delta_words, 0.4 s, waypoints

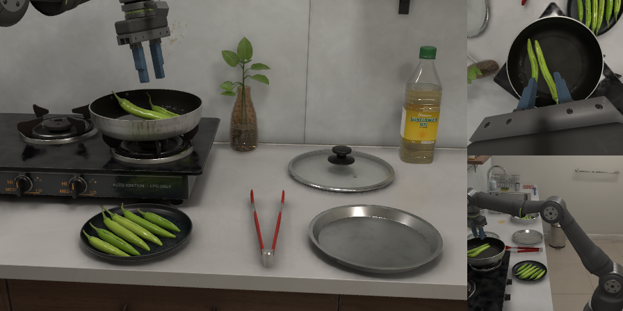R -176 303 1236, 16 98 -12, -60 0 -80, 36. Camera 1405, 0 37 93, 100 0 0

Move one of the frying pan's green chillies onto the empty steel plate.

R left 26 down 41 away 17 tipaway 1 ccw 13 tipleft 2
